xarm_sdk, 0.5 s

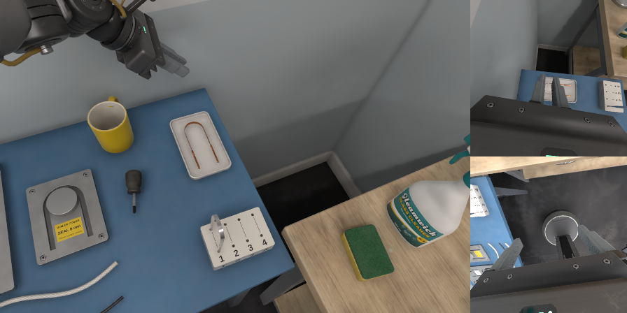R 449 84 285, 0 0 -100, 0 -100 0, 110. L 598 716 202, 66 -13 -74, -22 -98 -2, 14. Camera 421 277 674, 31 40 -86, 86 -50 8
right.set_servo_cartesian([449.2, 84.0, 284.7, 179.9, 0.0, 0.0])
right.set_gripper_position(850)
left.set_servo_cartesian([597.5, 716.0, 202.0, -178.2, -42.1, -13.7])
left.set_gripper_position(108)

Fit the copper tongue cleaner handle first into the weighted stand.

right.set_servo_cartesian([449.0, 83.7, 235.9, 180.0, 0.0, 0.0])
left.set_servo_cartesian([597.4, 715.9, 153.1, -178.2, -42.1, -13.6])
